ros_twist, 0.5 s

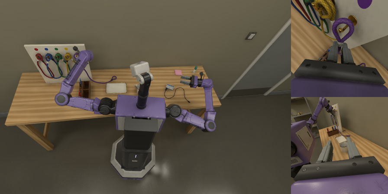R 354 -333 306, 20 98 -6, 98 -20 0, 42. L 437 498 321, 47 46 -76, 70 -71 0, 16. Base. Camera -536 68 1283, 57 -8 -82, 1 -99 11

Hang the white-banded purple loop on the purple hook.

right_twist: {linear: {x: 0.000, y: 0.000, z: 0.000}, angular: {x: 0.00, y: 0.00, z: 0.00}}
right_gripper: {position: 0.042}
left_twist: {linear: {x: 0.016, y: -0.001, z: -0.016}, angular: {x: 0.00, y: 0.00, z: 0.00}}
left_gripper: {position: 0.000}
cmd_vel: {linear: {x: 0.000, y: 0.000}, angular: {z: 0.000}}
